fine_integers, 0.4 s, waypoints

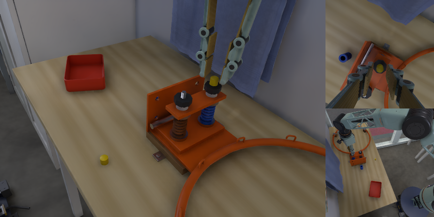R 690 757 191, -1 -1 -100, 94 35 -1, 33. Camera 1007 358 465, -61 50 -62, 60 80 5
68957,75654,19066,17886,25778,-235,3319

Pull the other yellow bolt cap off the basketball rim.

68959,75645,17916,17905,25819,27,3319
